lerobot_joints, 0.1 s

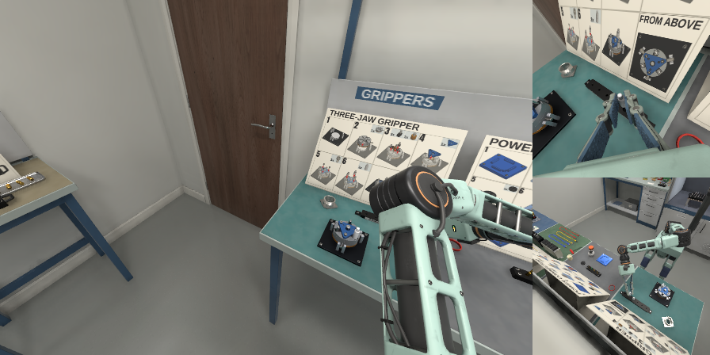R joints -24 65 -69 95 -68 -91 -119, 678 -15 78, 52 57 -63, 74 -67 1, 14. Torso joints 334. Base. Camera -5 180 606, 70 41 -59, 51 -86 0
{"j1.pos": -23.5, "j2.pos": 65.3, "j3.pos": -69.0, "j4.pos": 94.8, "j5.pos": -67.7, "j6.pos": -90.7, "j7.pos": -119.4, "grip.pos": 10, "t1.pos": 333.6, "forward.pos": 0.0, "left.pos": 0.0, "turn_left.pos": 0.0}

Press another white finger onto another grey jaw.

{"j1.pos": -23.6, "j2.pos": 65.3, "j3.pos": -69.0, "j4.pos": 94.9, "j5.pos": -67.7, "j6.pos": -90.7, "j7.pos": -119.4, "grip.pos": 0, "t1.pos": 333.6, "forward.pos": 0.1, "left.pos": 0.0, "turn_left.pos": 0.0}
